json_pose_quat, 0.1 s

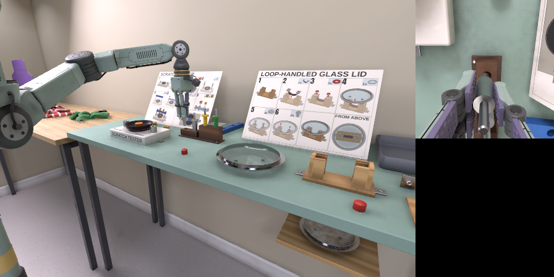R 735 -260 101, 0 0 -100, 97 -25 0, 18. Base. Camera -68 -664 274, 89 33 -31, 34 -94 -2
{"arm": {"position": [0.735, -0.260, 0.101], "rotation": [0.001, 0.789, 0.614, -0.002], "gripper": 0.018}, "base": [0.000, 0.000, 0.000]}

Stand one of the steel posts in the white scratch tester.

{"arm": {"position": [0.730, -0.229, 0.142], "gripper": 0.009}}
